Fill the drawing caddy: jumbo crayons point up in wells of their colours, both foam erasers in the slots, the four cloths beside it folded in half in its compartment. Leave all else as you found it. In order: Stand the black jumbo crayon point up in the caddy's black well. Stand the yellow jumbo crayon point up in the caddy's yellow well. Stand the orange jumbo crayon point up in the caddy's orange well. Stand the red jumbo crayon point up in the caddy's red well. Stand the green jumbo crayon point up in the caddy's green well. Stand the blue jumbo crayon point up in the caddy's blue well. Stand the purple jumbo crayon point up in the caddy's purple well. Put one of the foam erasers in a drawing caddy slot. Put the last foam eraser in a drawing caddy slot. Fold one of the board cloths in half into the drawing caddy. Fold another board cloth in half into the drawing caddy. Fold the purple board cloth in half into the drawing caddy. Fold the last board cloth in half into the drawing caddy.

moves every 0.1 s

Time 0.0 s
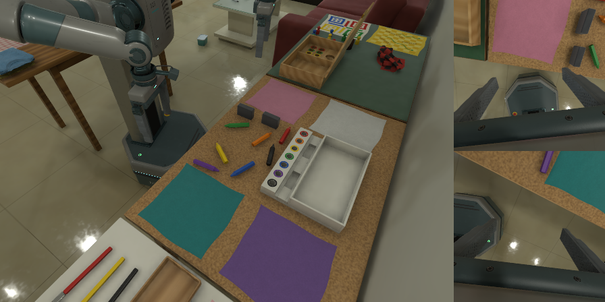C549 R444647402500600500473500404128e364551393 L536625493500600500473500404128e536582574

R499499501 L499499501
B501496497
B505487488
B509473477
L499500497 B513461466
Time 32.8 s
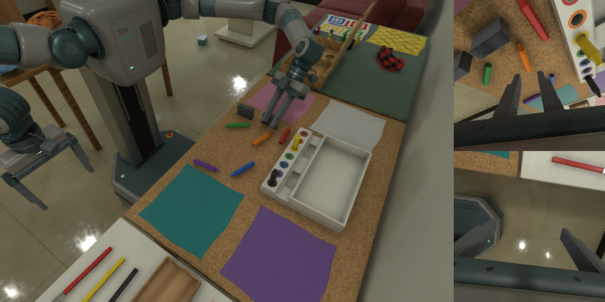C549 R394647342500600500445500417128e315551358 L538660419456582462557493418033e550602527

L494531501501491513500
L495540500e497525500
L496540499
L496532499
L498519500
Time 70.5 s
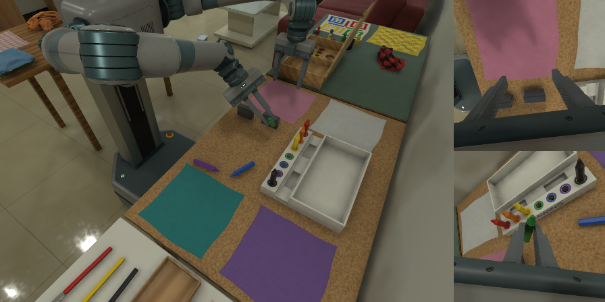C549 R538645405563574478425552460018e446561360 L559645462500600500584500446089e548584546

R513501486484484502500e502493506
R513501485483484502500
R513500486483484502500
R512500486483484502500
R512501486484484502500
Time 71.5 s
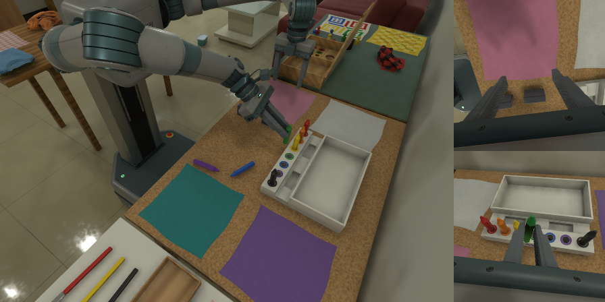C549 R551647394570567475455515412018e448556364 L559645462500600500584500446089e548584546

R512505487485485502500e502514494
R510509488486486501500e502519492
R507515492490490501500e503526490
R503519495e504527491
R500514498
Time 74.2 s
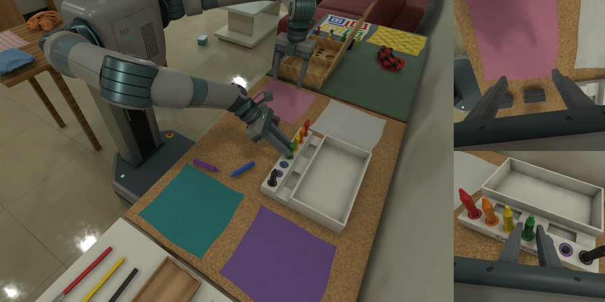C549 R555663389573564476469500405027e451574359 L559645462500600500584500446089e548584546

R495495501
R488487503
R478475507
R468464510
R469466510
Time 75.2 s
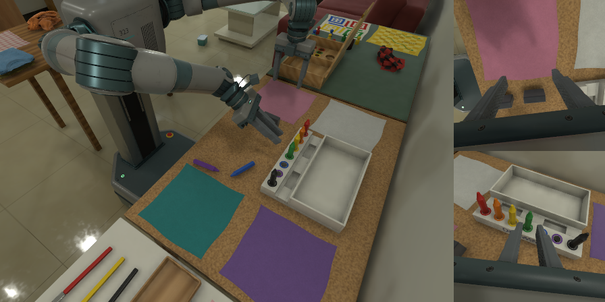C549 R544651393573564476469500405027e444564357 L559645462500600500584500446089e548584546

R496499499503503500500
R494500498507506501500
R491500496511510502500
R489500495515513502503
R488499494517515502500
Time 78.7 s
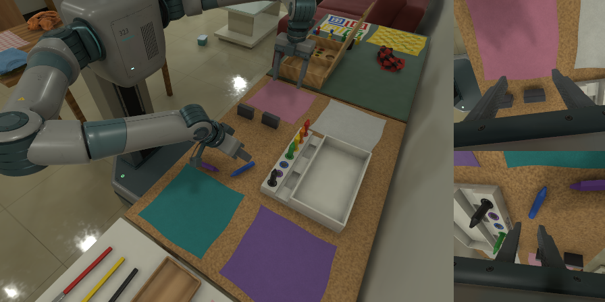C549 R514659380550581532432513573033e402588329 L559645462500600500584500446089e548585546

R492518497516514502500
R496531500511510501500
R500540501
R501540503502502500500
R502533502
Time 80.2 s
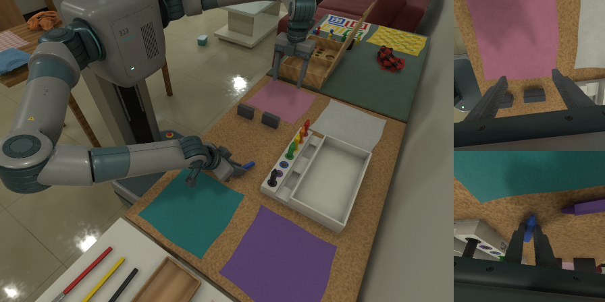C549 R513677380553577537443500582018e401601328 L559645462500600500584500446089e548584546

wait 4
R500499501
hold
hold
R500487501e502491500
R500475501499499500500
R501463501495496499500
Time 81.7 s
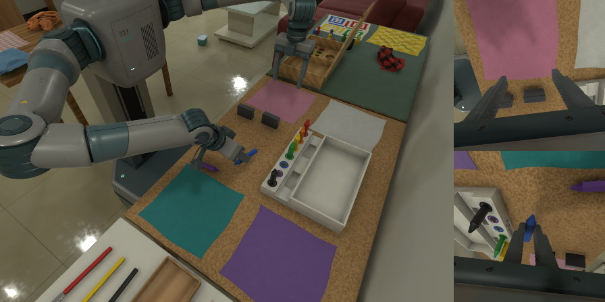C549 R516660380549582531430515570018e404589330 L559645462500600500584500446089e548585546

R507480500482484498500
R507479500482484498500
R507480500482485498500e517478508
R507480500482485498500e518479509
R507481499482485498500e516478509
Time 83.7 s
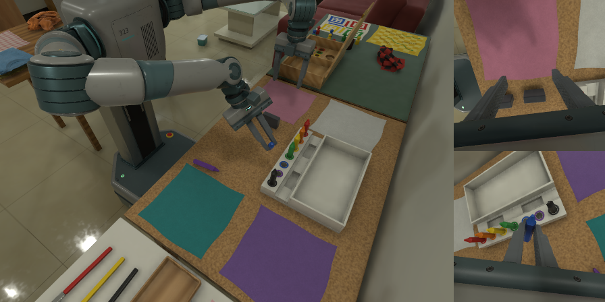C549 R535645379553583484422541452018e430566346 L559645462500600500584500446089e548584546

R512500501483485498500
R512501501483485498500
R512501501483484497500
R512501501482484497500
R512501501482484498500
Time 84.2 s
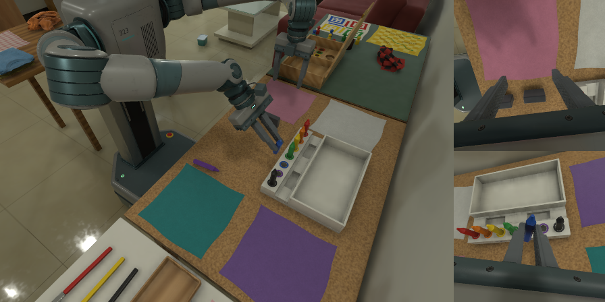C549 R541646380560576477437527427018e435565349 L559645462500600500584500446089e548584546

R513500501482485498500
R513500501483485498500
R513501502483485498500
R512505502484486498500
R510509501485487498500
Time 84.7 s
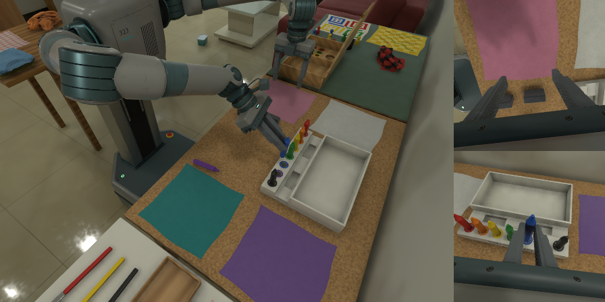C549 R547647380568568473456508410018e439565352 L559645462500600500584500446089e548584546

R507515501490491498500e509511503
R503518501494495499500
R500514501
R499507500
hold
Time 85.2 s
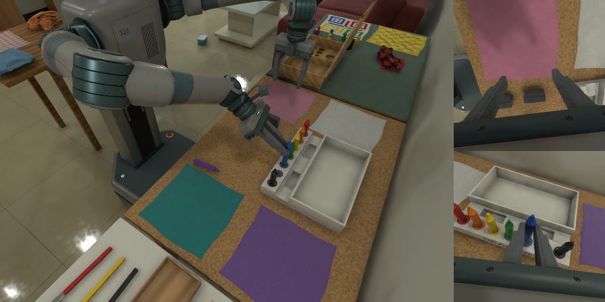C549 R549653381571564472464500407018e442569353 L559645462500600500584500446089e548584546

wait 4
R498499500
hold
hold
hold
R499502499
R499505499
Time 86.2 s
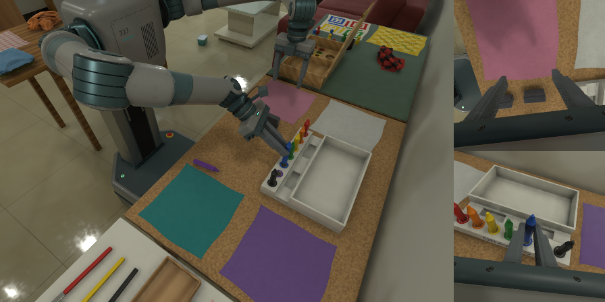C549 R549654380571564472464500407018e442569353 L559645462500600500584500446089e548584546

R499511499
R499515499
R499518500
R499517500
R498516500
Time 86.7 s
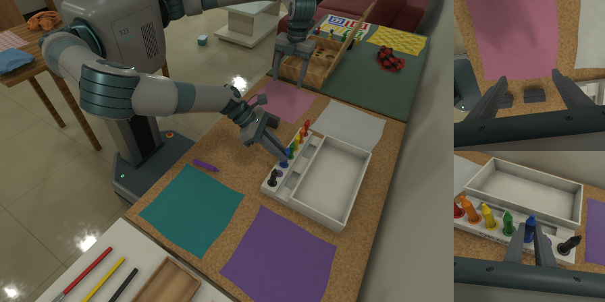C549 R549661380571564472464500407018e443574352 L559645462500600500584500446089e548584546

R499513500
hold
R499504500
hold
hold
R499499500500499500515
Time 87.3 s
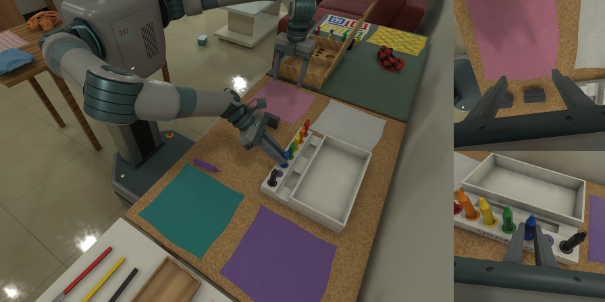C549 R549664380571564472464500407018e444577352 L559645462500600500584500446089e548584546

R499499500500499500509
hold
hold
R495494501
R488487504
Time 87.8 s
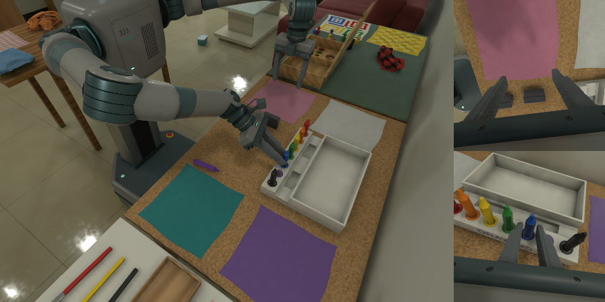C549 R549664380572564473465500406027e443577352 L559645462500600500584500446089e548584546

R478475508
R468465512e483472495
R469466512e484472497
R479477508
hold
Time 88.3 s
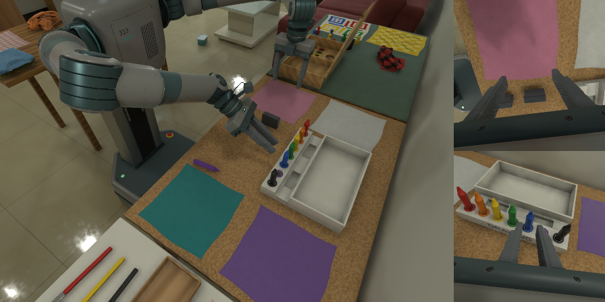C549 R539652384572564473465500406027e437568350 L559645462500600500584500446089e548584546

hold
hold
hold
R494499500502501504500
R488500500504501508500
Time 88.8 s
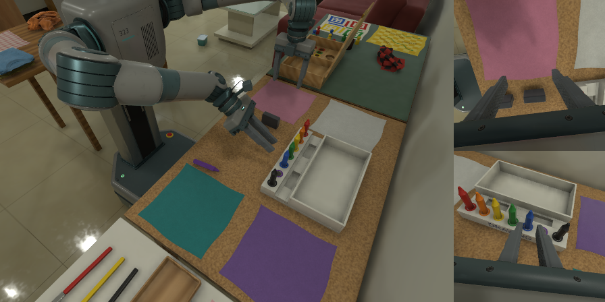C549 R538652384571565473465500406027e437566350 L559645462500600500584500446089e548584546

R482501499506501513500
R477501499508501517500
R474501499509501520500
R472500499509501521500
R472500500510501521500
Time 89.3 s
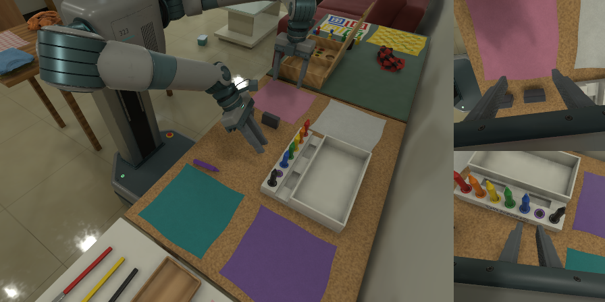C549 R529653384552583480463501407027e433557351 L559645462500600500584500446089e548584546

R472500500510501521500
R471499500510502521500e498492502
R471499500510501521500
R471498501510501521500
R471500501510501521500
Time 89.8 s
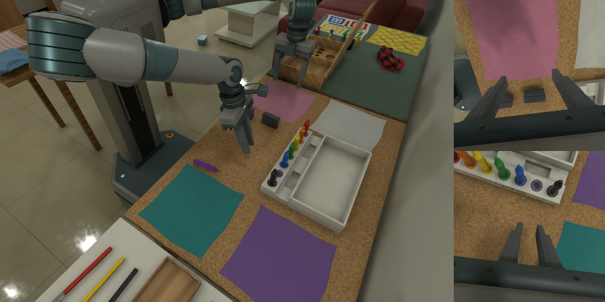C549 R517653383525597491461502408027e431554352 L559645462500600500584500446089e548584546

R471502501509501521500
R470504500509501521500
R470506501509501521500
R471507501510502521500e513518501
R471508501510502521500
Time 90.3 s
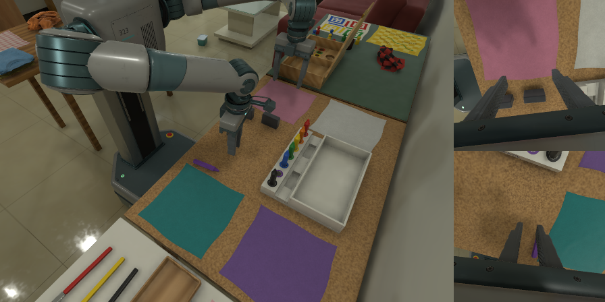C549 R505655383494600505459502409027e434559351 L559645462500600500584500446089e548584546

R471508500509501521500
R471507500509501521500
R471506500509501521500
R471506500509501521500
R472507500509501521500
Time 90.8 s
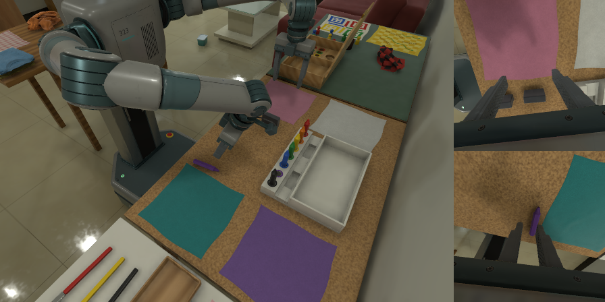C549 R493658383464592518456501410027e439568351 L559645462500600500584500446089e548584546

R473513500509501520500e517527505
R475522501508501518500e516532504
R481533502506500512500e514533503
R487540502
R493538502
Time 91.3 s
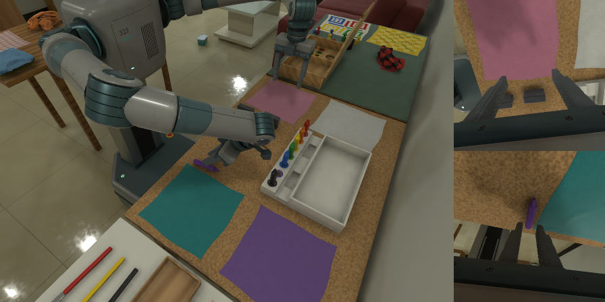C549 R484668383445579528456500410027e444580352 L559645462500600500584500446089e548584546

R495531501
R497519501
hold
hold
hold
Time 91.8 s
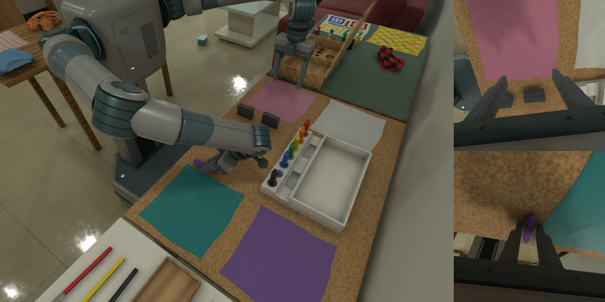C549 R483677384445579528456500410027e445586351 L559645462500600500584500446089e548584546

R499499500500500500492
hold
R499499500500500500492
hold
R499499500499500500492
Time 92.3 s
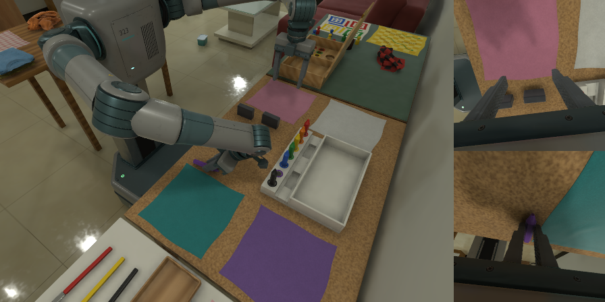C549 R483677383445578528456500410018e445586351 L559645462500600500584500446089e548584546

hold
hold
hold
R499488500
R500476500500501499500
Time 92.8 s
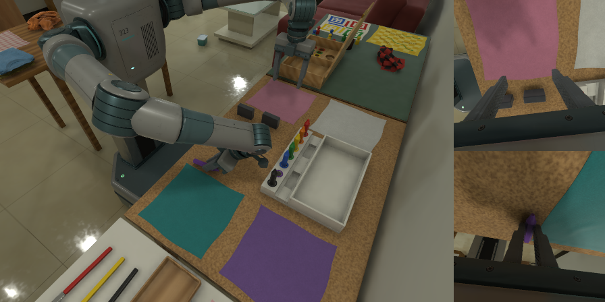C549 R484675383444579527456499410018e445585352 L559645462500600500584500446089e548584546

R505462499498501495500e492472499
R510456498495500490500
R516458497492500485500
R519465496491501482500
R522470495490501481500
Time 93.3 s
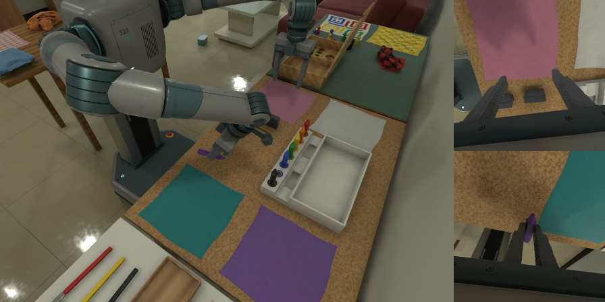C549 R489659382460589520455499411018e439570350 L559645462500600500584500446089e548584546

R523473494490501480500e483467500
R524474494489501480500
R524475494489501480500
R526480494489500480500
R529486493489500480500
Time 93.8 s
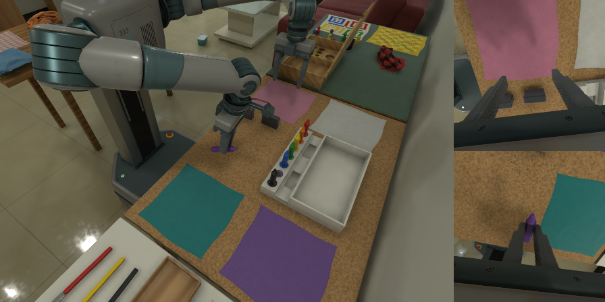C549 R500649380488599505454499411018e432557350 L559645462500600500584500446089e548584546

R531492493489500480500
R532494493489501479500e496486505
R532496493489501479500e498487506
R533495493489501479500
R532496493489500480500
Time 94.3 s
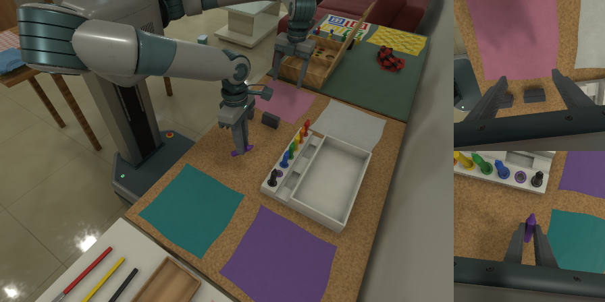C549 R515648377518598489452498412018e430550352 L559645462500600500584500446089e548584546

R532496493489500480500e503500502
R532498493489500480500e505509498
R532499494489501479500
R532500493489501479500
R531500494489500479500
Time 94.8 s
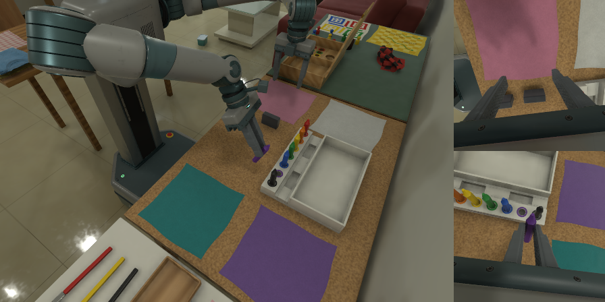C549 R529647374545585473451499413018e432552353 L559645462500600500584500446089e548584546

R530500494489500479500
R530501494489500480500
R528504494490500481500
R525508495491500483500
R517514497494500487500
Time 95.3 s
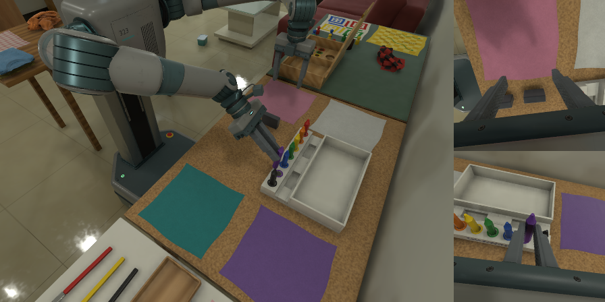C549 R541650371565566463450500413018e438560353 L559645462500600500584500446089e548584546

R509517499
R503513500498500496500
hold
hold
hold
hold
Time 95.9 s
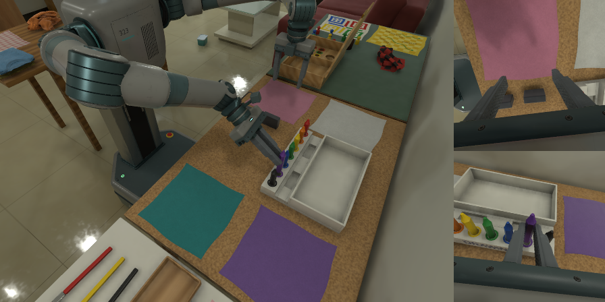C549 R543654371568562461450500413018e440567352 L559645462500600500584500446089e548584546

R498502499
R498505499
R498510499e505506502
R499514500e507510502
R499517501
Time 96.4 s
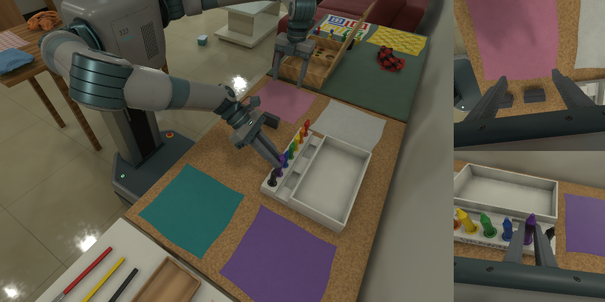C549 R543658371568562461450500413018e441569352 L559645462500600500584500446089e548584546

R499517501
R499517500
R498513500
R498508500
hold
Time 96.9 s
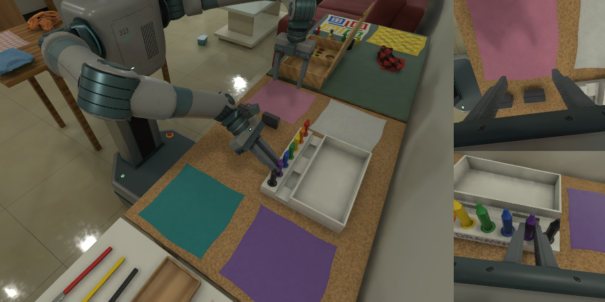C549 R543664371569561461450500413018e443574352 L559645462500600500584500446089e548584546

hold
hold
R499499500500500500515
R499499500500500500508
hold
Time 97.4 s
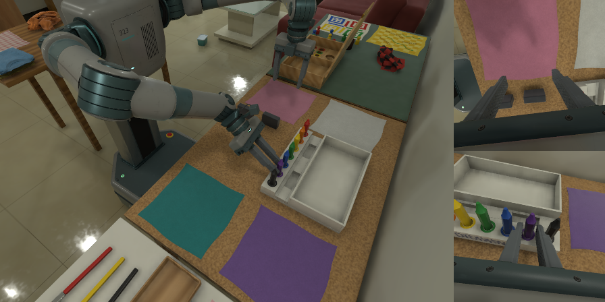C549 R543664371568562461450500413026e443575352 L559645462500600500584500446089e548584546

hold
R498497501
R492491504
R484482508
R473471512501502500500
R465466512503504501503
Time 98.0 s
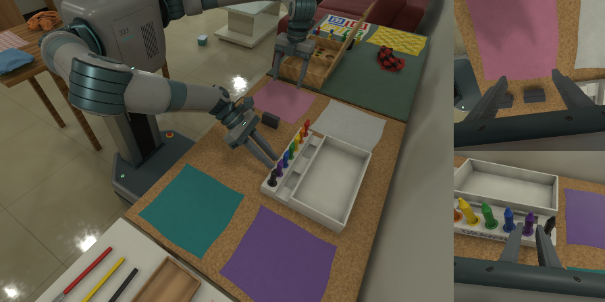C549 R537658374568562461450501414026e440571351 L559645462500600500584500446089e548584546

R461470503506509502500
R462480491509514503500e479480493
R464489482511518503500e480487492
R467493479512519503503e480491491
R467494478512519503500e478493489
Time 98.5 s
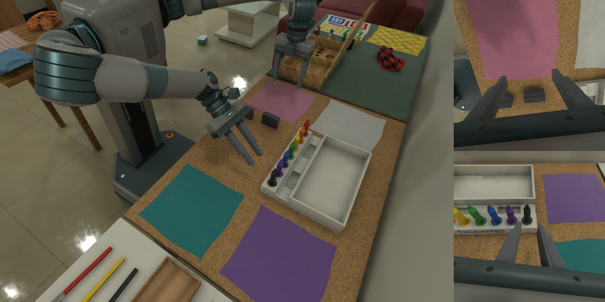C549 R522651369557570456432510427032e431562347 L559645462500600500584500446089e548584546

R468494478513519503500e477494489
R468494478513519503500
R468494478512519503504
R468494479512519503500
R468495479512519503500
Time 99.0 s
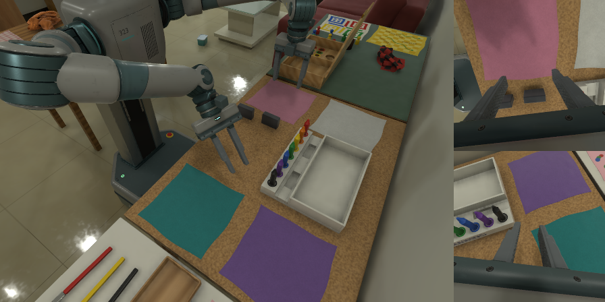C549 R509648360541580456414518451036e420560342 L559645462500600500584500446089e548584546

R468495479512519503500
R468494480512519503503
R468494480512519503500e474498491
R468494480512519503500e474498492
R468494480513519503500
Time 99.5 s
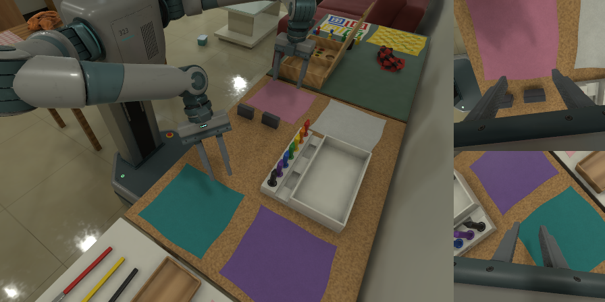C549 R496646351526589462404520480039e408559338 L559645462500600500584500446089e548584546

R469494481513519503504
R469494481512519503500
R469494481512518503500
R469494481512518503500
R469493482512518503503
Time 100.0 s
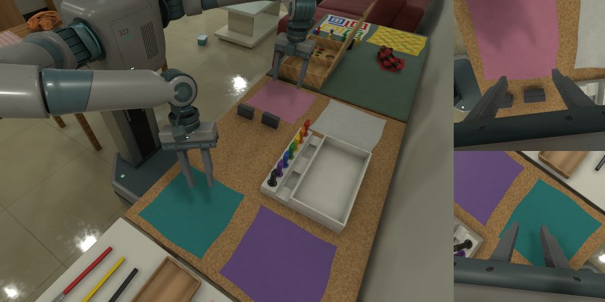C549 R483644342513596474402517511046e396561334 L559645462500600500584500446089e548584546

R469493482512519503500e477504495
R469493482512519503500e478504496
R469493482512519504500e478505496
R470493482512519503504e479507496
R472493484511517503500
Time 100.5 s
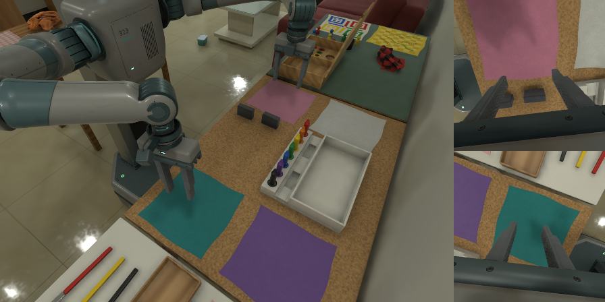C549 R470642334504599490409507540050e385563332 L559645462500600500584500446089e548585546

R475494485510516503500
R479495488508513502500
R485495491506510502500
R490497495504506501500
hold
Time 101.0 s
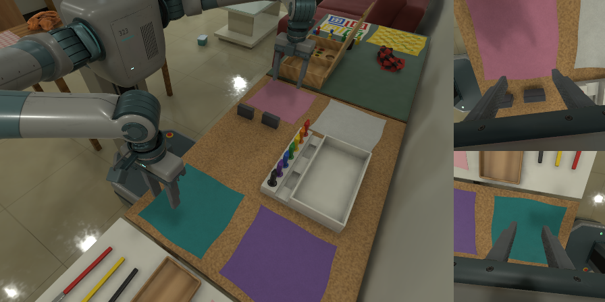C549 R463640329500600500416500554050e378566330 L559645462500600500584500446089e548584546

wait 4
R500498502
hold
hold
R500499501
hold
hold
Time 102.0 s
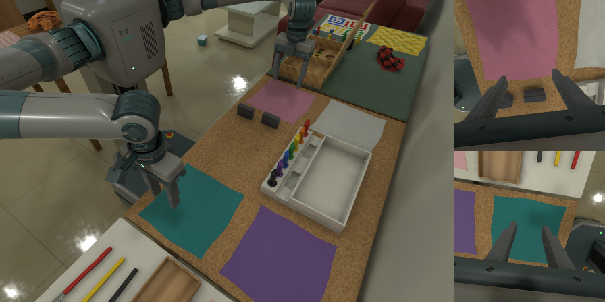C549 R463640330500600500416500554050e378566330 L559645462500600500584500446089e548584546

L490502499
L479505496
L464509493
L454512490
L448514489
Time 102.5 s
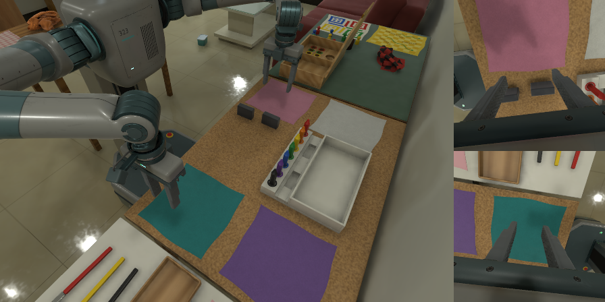C549 R463640330500600500416500554050e378566330 L547648459500600500584500446089e549585544

L446514489
L446515489
L447516489
L451522490
L458529492e501512477
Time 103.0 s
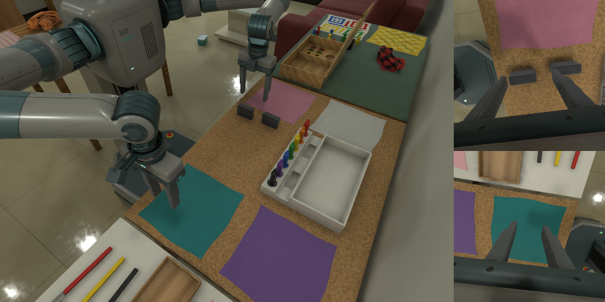C549 R463640329500600500416500554050e378566330 L525656453501600500584499446089e549588536

L472537495
L486540498
L495536500
L499528501
L500517502
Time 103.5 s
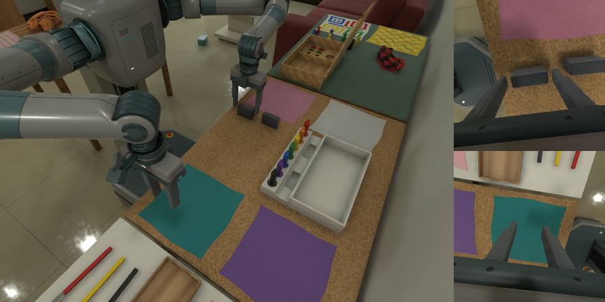C549 R463640329500600500416500554050e378566330 L520671452500600500584500446089e550596531

hold
hold
hold
L500499501500500500496
hold
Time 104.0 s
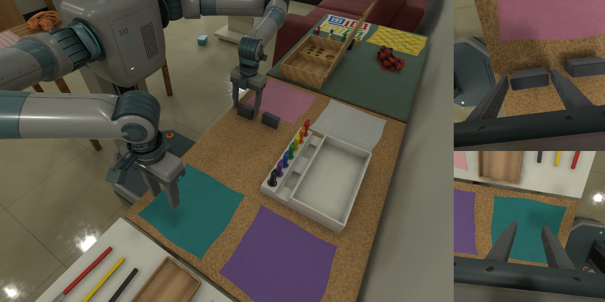C549 R463640329500600500416500554050e378566330 L520672453500600500584500446085e550598532

L499499500500500500496
hold
L499499501500500500496
hold
L500499501500500500496
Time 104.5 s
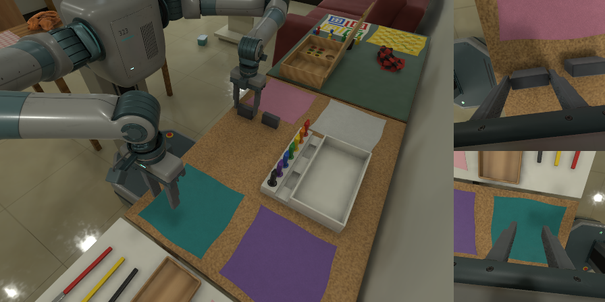C549 R463640329500600500416500554050e378566330 L520672452500600500584500446072e550598531

hold
L500500501499500500496
hold
L500500501500500500496
hold
